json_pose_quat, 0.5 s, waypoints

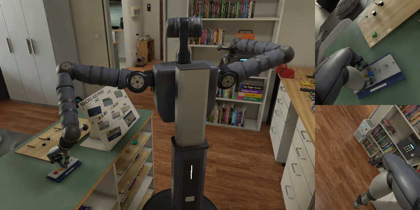R 460 -401 290, 0 0 -100, 100 0 0, 96, tips 15 -12 123, 21 106 124, 4 106 125, -13 107 122, -28 104 102. L -90 598 41, -2 1 -100, -50 -87 0, 6, tips 15 -32 124, 16 -62 125, 7 -45 63, -10 -43 55, -22 -42 51. Base. Camera -983 264 714, 90 -12 -41, -14 -99 -2
{"right": {"position": [0.460, -0.401, 0.290], "rotation": [0.000, -0.707, -0.707, 0.000], "gripper": 0.096, "thumb": [0.015, -0.012, 0.123], "index": [0.021, 0.106, 0.124], "middle": [0.004, 0.106, 0.125], "ring": [-0.013, 0.107, 0.122], "little": [-0.028, 0.104, 0.102]}, "left": {"position": [-0.090, 0.598, 0.041], "rotation": [0.001, -0.966, 0.258, 0.008], "gripper": 0.006, "thumb": [0.015, -0.032, 0.124], "index": [0.016, -0.062, 0.125], "middle": [0.007, -0.045, 0.063], "ring": [-0.010, -0.043, 0.055], "little": [-0.022, -0.042, 0.051]}, "base": [0.000, 0.000, 0.000]}

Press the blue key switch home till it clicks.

{"left": {"position": [-0.090, 0.599, 0.051], "rotation": [-0.001, -0.966, 0.258, 0.007], "gripper": 0.000, "thumb": [0.015, -0.037, 0.124], "index": [0.016, -0.059, 0.125], "middle": [0.007, -0.043, 0.075], "ring": [-0.010, -0.040, 0.066], "little": [-0.021, -0.039, 0.060]}, "base": [0.001, 0.000, 0.000]}
